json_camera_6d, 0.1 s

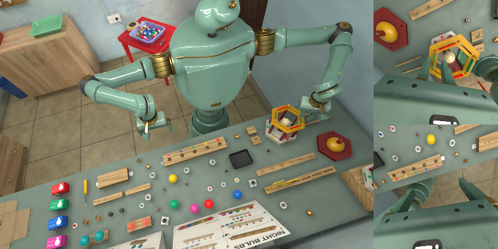R -129 36 850, 12 49 86, -97 22 0, 110. L 571 -36 922, 11 50 86, -94 -23 25, 26. Base. Camera 1042, -11 -50 -86
{"right": {"position": [-0.129, 0.036, 0.850], "rotation": [0.193, 0.841, -0.506, -0.974, 0.225, 0.003], "gripper": 0.110}, "left": {"position": [0.571, -0.036, 0.922], "rotation": [-0.321, 0.835, -0.446, -0.941, -0.227, 0.253], "gripper": 0.026}, "base": [0.000, 0.000, 0.000]}

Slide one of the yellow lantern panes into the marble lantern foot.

{"right": {"position": [-0.129, 0.037, 0.850], "rotation": [0.193, 0.841, -0.505, -0.974, 0.225, 0.004], "gripper": 0.110}, "left": {"position": [0.553, 0.001, 0.902], "rotation": [-0.449, 0.796, -0.406, -0.887, -0.341, 0.312], "gripper": 0.026}, "base": [0.000, 0.000, 0.000]}
